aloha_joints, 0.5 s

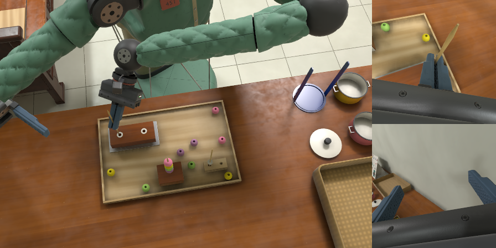R joints 4 73 51 118 -84 60 -5, 561 -607 489, 93 37 -7, 38 -92 14, 110. L joints 110 -8 -95 120 -130 64 89, 424 -423 127, 43 -64 -64, -83 -56 0, 3. Torso joints 469. Camera 886 -468 1048, -34 22 -91, 56 83 -1
[1.912, -0.133, -1.657, 2.087, -2.264, 1.109, 1.552, 0.02, 0.062, 1.280, 0.898, 2.066, -1.464, 1.047, -0.087, 1.00, 0.469]

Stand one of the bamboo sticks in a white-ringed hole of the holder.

[1.886, -0.143, -1.692, 2.086, -2.302, 1.104, 1.572, 0.00, 0.062, 1.279, 0.898, 2.066, -1.464, 1.047, -0.087, 1.00, 0.469]
